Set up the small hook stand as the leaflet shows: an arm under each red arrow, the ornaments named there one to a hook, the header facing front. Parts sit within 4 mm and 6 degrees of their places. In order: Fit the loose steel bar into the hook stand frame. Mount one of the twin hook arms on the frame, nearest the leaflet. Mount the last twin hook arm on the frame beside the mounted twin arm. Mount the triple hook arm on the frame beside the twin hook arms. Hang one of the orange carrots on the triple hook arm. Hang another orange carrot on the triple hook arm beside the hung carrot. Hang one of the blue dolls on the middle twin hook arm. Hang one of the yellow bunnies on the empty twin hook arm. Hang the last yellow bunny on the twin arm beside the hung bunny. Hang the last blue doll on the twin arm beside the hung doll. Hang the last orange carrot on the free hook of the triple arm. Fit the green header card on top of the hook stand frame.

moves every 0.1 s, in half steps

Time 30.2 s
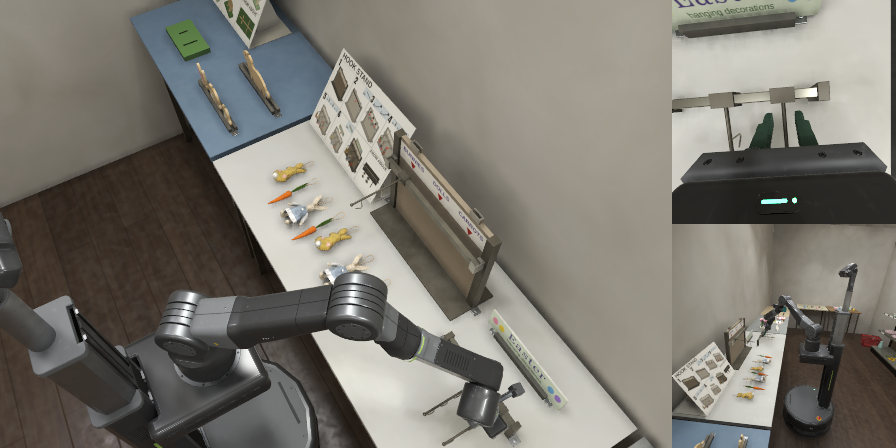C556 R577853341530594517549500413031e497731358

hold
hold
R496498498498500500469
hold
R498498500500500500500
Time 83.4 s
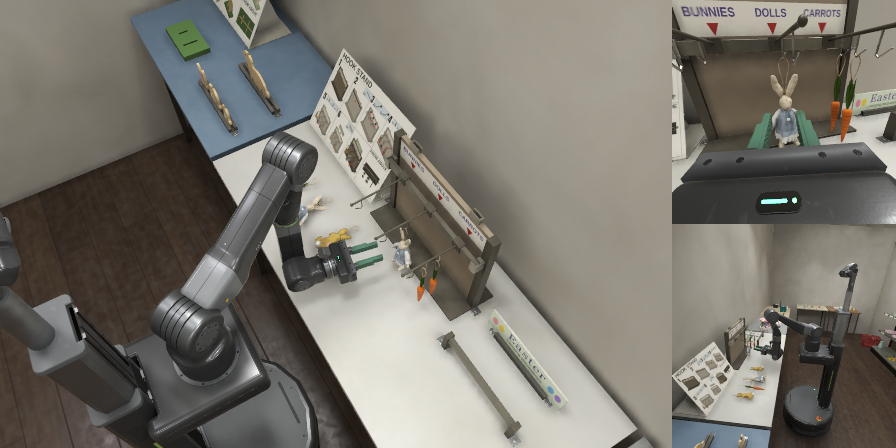C556 R514834448595500530530496405034e461745458

R460508505480480524500
R469510508480480525500
R471508512484480525500
R473508514486480527500
R475510516488480529500
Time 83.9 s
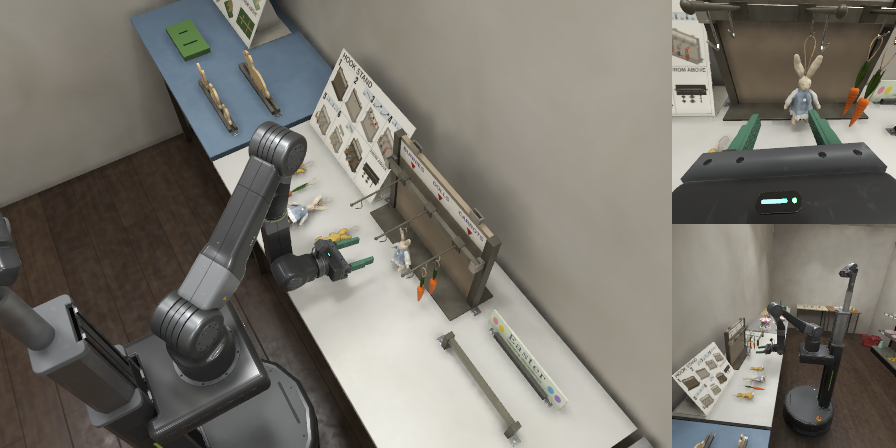C556 R505837452585527545549490413069e456732454

R475510516490482529500
R475508518490482531500
R473508518492484533500
R471508518494486534500
R471508520495488536500
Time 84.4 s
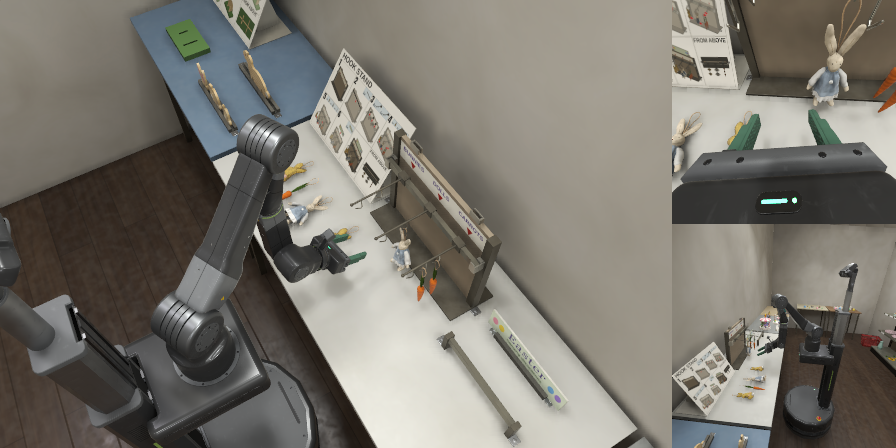C556 R498839456568551553562498422069e453717444

R471508520493490537500
R469508518492492535500
R467508518490496535500
R467508518486498535500
R467508518484500533500
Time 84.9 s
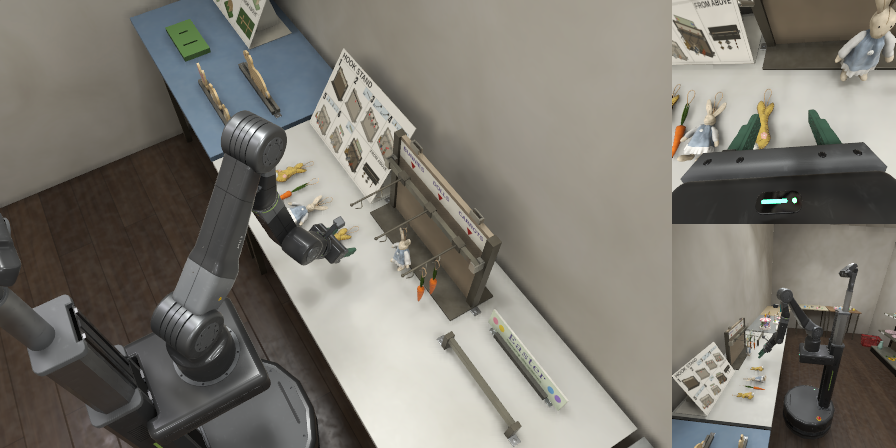C556 R489842463541576551565515426069e448707436

R467508516480502531500
R465506517478504530500
R465506517476506528500
R465508517474506526500
R465508517472506524500
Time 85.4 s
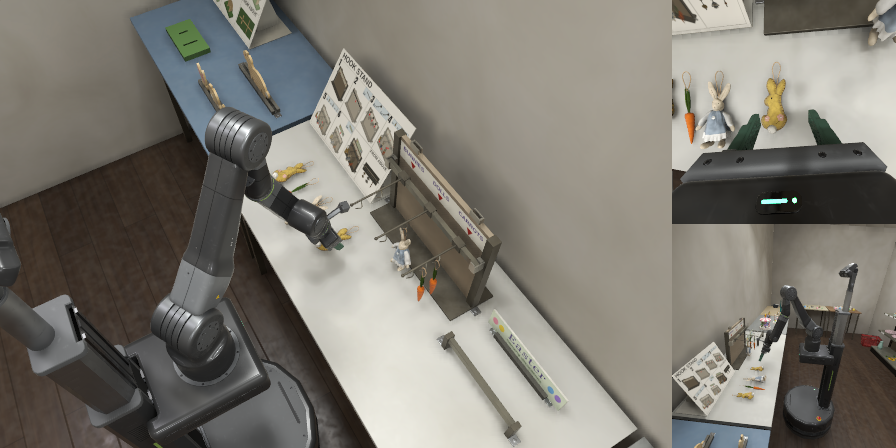C556 R481844468520593532557516419069e442703435

R465508515469506522500
R467506512469506520500
R471502512473506518500
R477500510477506516500
R484502505483504511500
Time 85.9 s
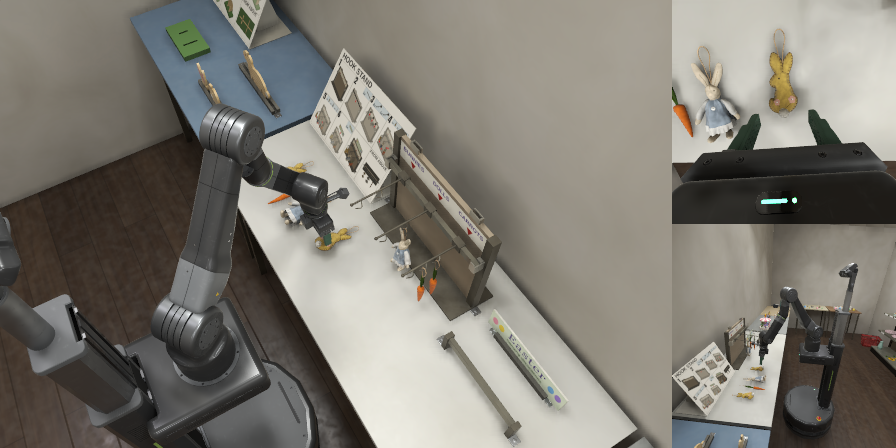C556 R473846472504600506550503414069e438705440

R488502501488502507500
hold
R498498498498500502500
hold
hold
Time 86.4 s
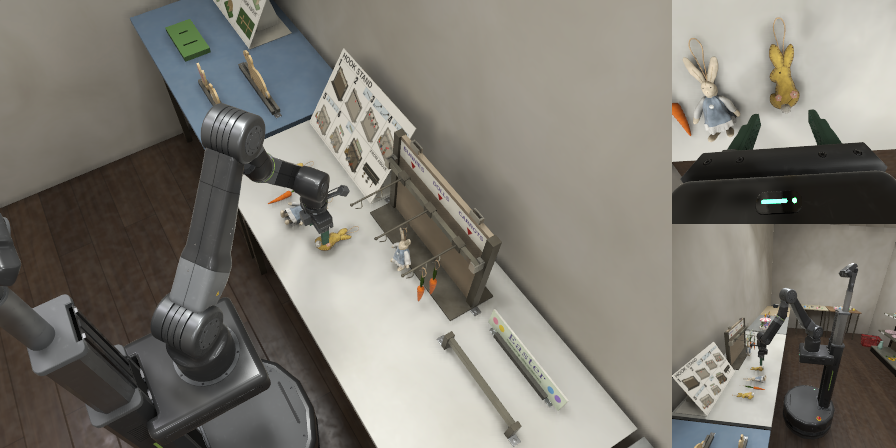C556 R472846472500600500550500413069e438707442

hold
R504524500495502508500
R508548503491502517500
R510564505491502517500
R508564503493502513497
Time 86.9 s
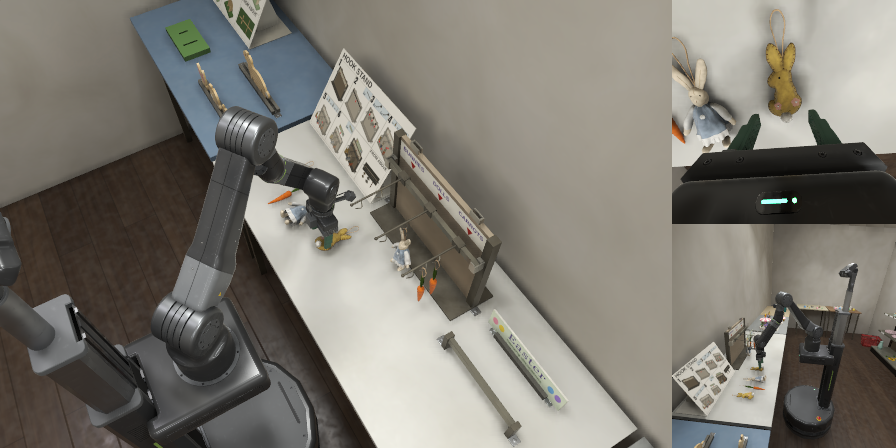C556 R473855473491599495548500412069e444715448

R504554500
R500540498
R500522498
R500508500
R500502498500500500497
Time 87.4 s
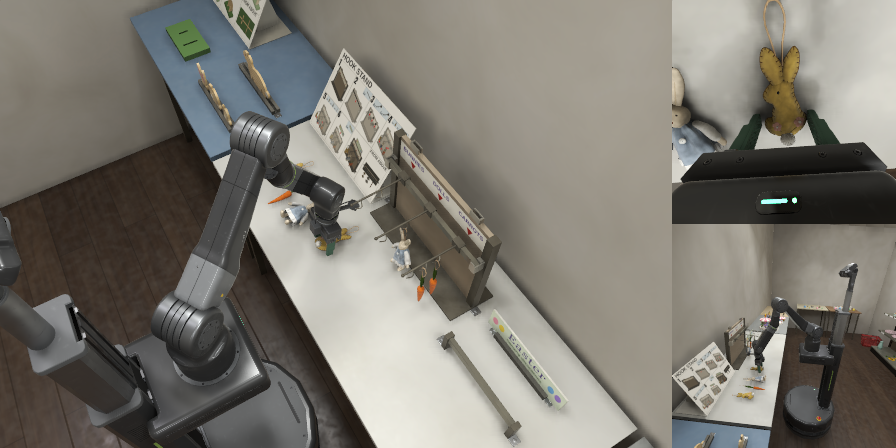C556 R474865474488599493548500412066e448723453

hold
R500498498502500500497
hold
R500498498500500500497
hold
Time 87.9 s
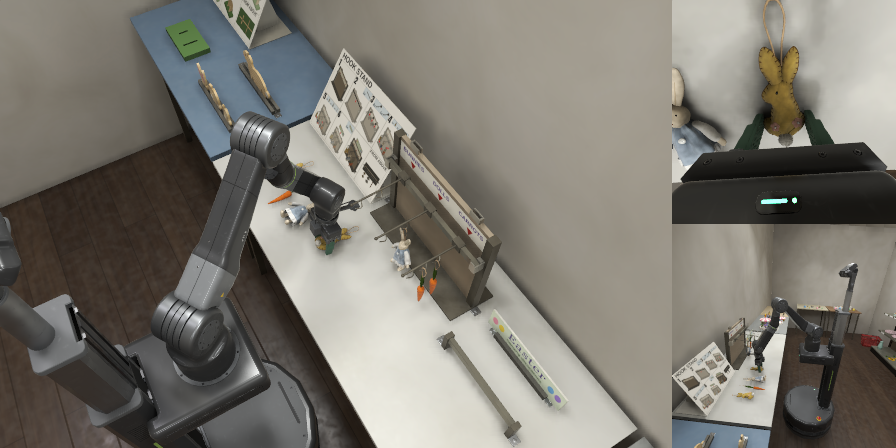C556 R474865474488599493548500412057e448723453

R500498498500500500497
hold
R498492498500500500497
R494466494
R491442493504498496497
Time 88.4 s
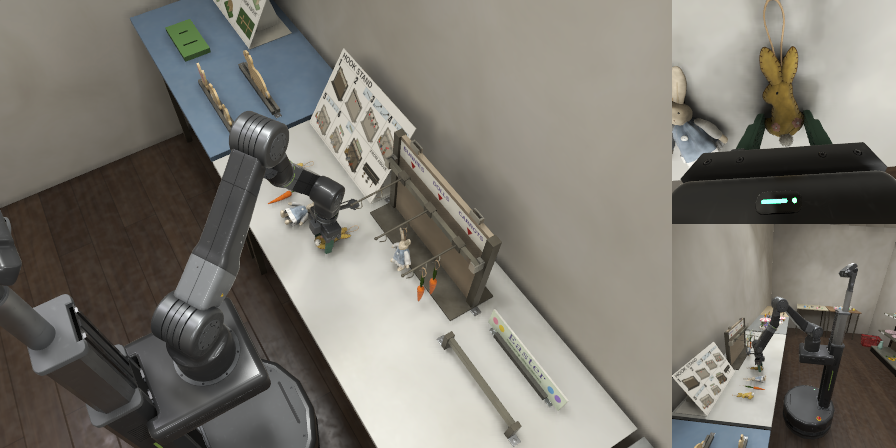C556 R473862473488599493548500412054e447721451

R495440492513494489497
R502452496521490482497
R508470497525490478497
R512484499526490476497
R516492501526490476497
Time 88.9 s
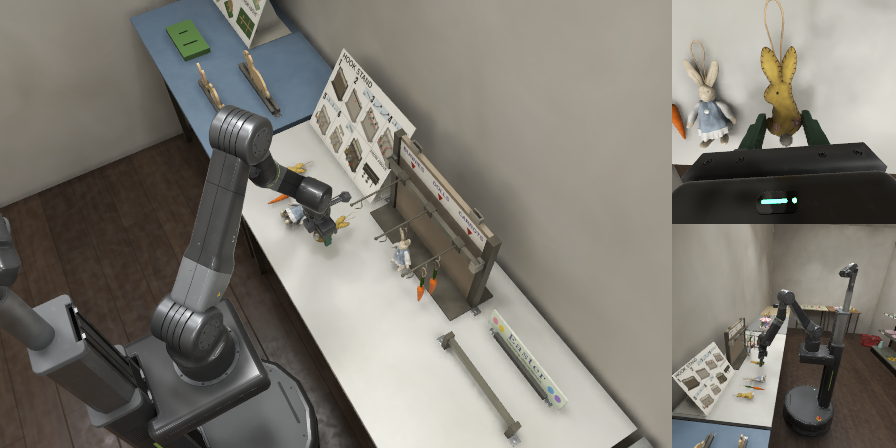C556 R474852473502600509554506416050e441709443

R516492499527490478497
R514490501529492480497
R510490501531492480497
R512490499531492478497
R516490499528494476497
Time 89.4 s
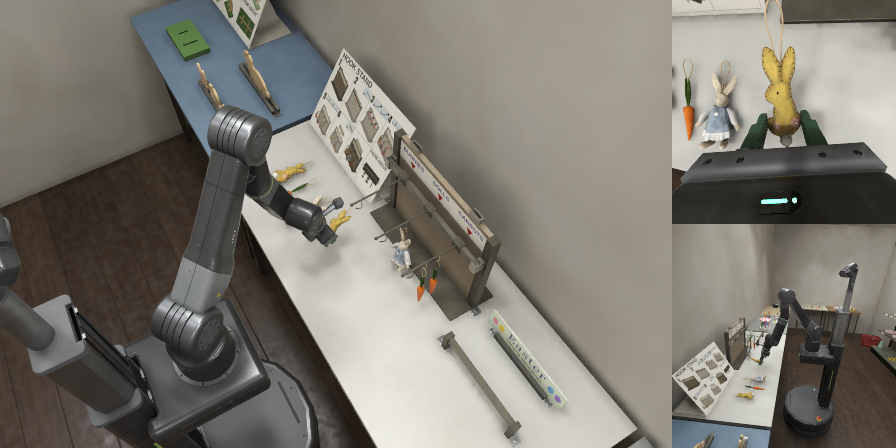C556 R478850473519592535563516424046e442708442

R518488499526494476497
R516488499524494474497
R514488497522496470497
R514488497520498469497
R514488497516502467497
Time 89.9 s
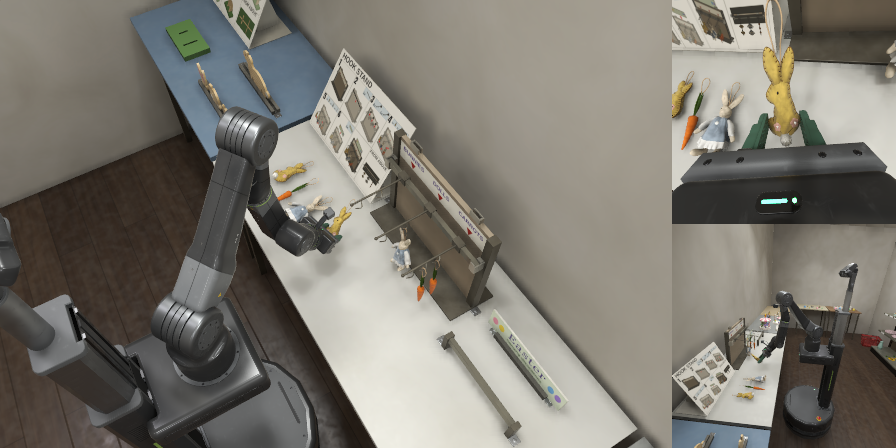C556 R483847473540572557572514432043e444713446

R514488497514506467497
R516488497514508467497
R516488495514510467497
R514488493514512467497
R512488493514514469497
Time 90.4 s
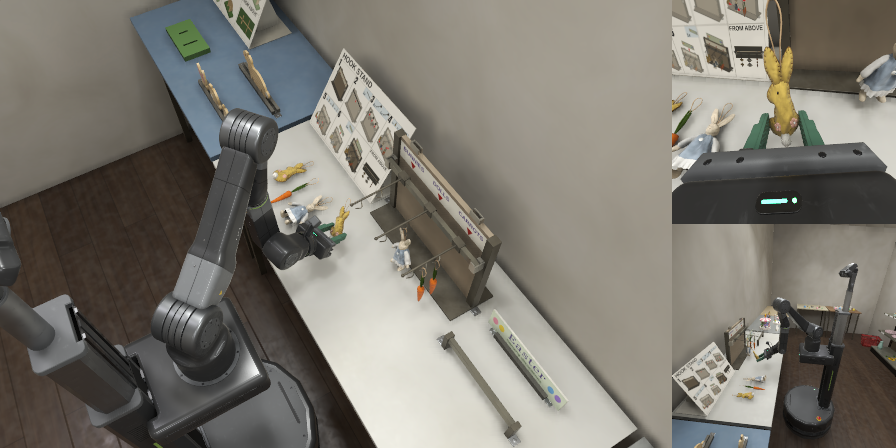C556 R487844473563549560568501427040e442724457

R514488493514518471497
R512488493516520473497
R509488491518520477497
R507488491519518479497
R508492493515514485497
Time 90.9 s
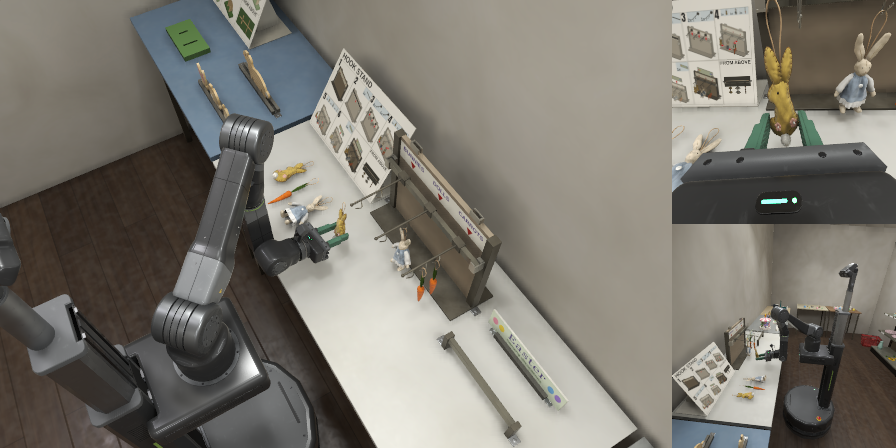C556 R490841471582523553555498416038e437738467

R504494496509508489497
R502494496507506491497
R502496496508506493497
R502498498504504498497
R500498498502502500497
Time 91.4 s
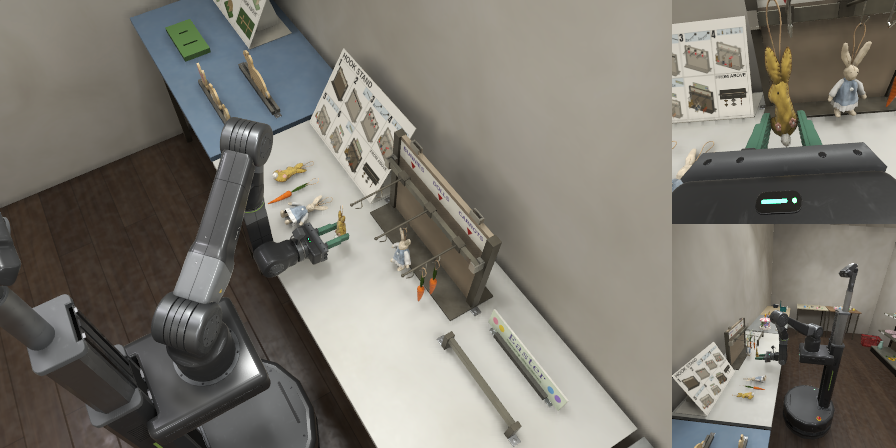C556 R491840471586514549549500413037e436742469

R500498498500500500497
R500498498500498500497
R500498498500500500497
R500498496500500500497
R504498502500500500497
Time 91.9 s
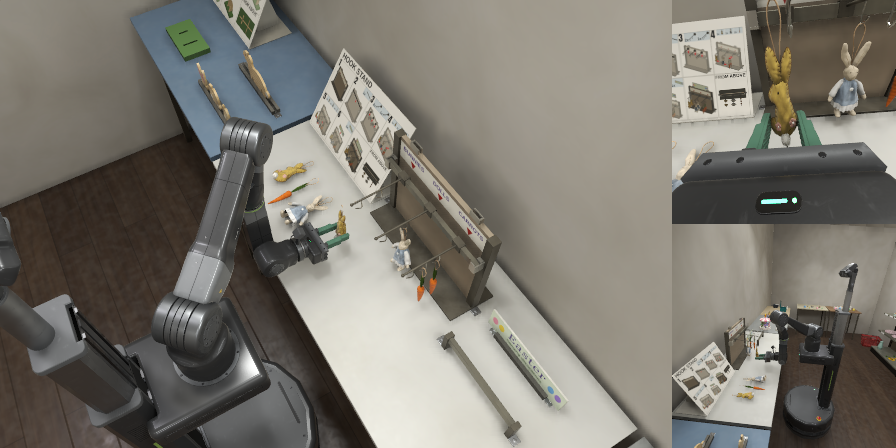C556 R491840471586514549549500413036e436742469

R523498512500500500497
R542500525500500500497
R552500528502500500497
R554498524500500500497
R549498509500500500497
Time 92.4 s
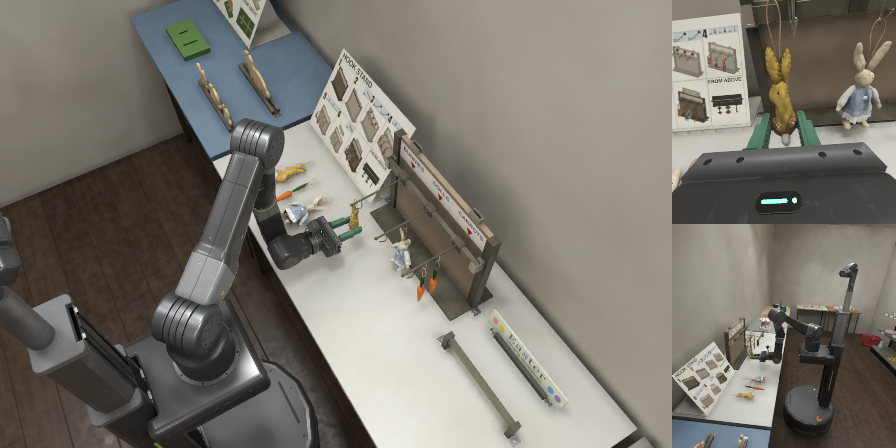C556 R502840477586514549549500413035e444740465

R544498495
R538498495500500500497
R532498502
R529498508500500500497
R529500512
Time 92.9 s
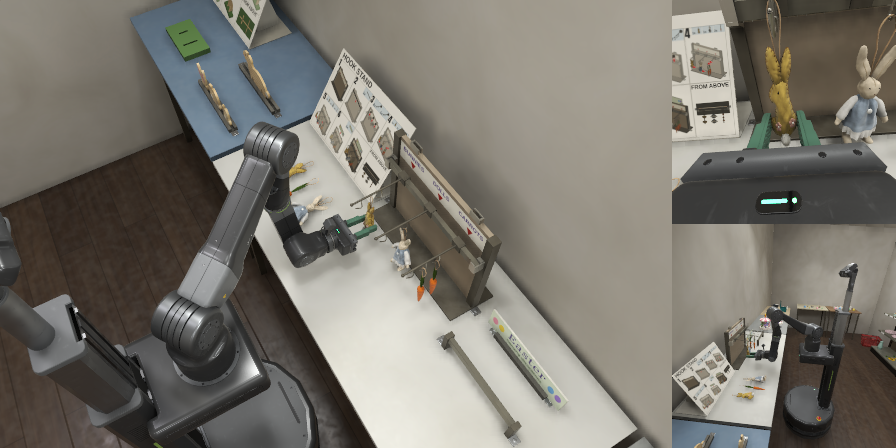C556 R512840478586514549549500413035e452740461

R523506512500500500497
R517514507
R510516503
R506516502502500500535
R504508502
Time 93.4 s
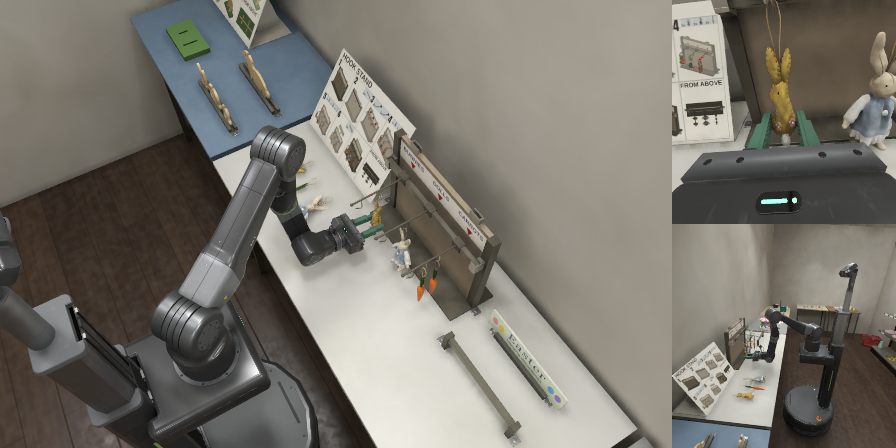C556 R516844480586513549549500413034e455743461

hold
R500500498
hold
hold
hold
